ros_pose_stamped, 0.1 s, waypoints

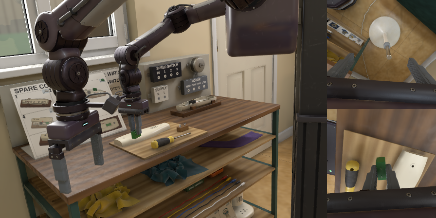R 496 -4 826, 1 0 -100, 99 -17 1, 17. L 383 482 913, 0 0 -100, 0 100 0, 110. Base. Camera 17 939 1182, 34 -90 -26, -94 -33 -8
right_pose: {position: {x: 0.4964, y: -0.0042, z: 0.8260}, orientation: {x: 0.763, y: 0.646, z: 0.002, w: 0.003}}
right_gripper: {position: 0.0167}
left_pose: {position: {x: 0.3825, y: 0.4819, z: 0.9127}, orientation: {x: 0.000, y: -1.000, z: 0.001, w: 0.001}}
left_gripper: {position: 0.1100}
base: {forward: 0.0000, left: 0.0000, turn_left: 0.000}

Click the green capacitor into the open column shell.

right_pose: {position: {x: 0.4947, y: -0.0730, z: 0.8560}, orientation: {x: 0.763, y: 0.647, z: 0.001, w: -0.001}}
right_gripper: {position: 0.0005}
left_pose: {position: {x: 0.3826, y: 0.4817, z: 0.9128}, orientation: {x: 0.000, y: -1.000, z: 0.000, w: 0.001}}
base: {forward: 0.0002, left: 0.0001, turn_left: 0.000}
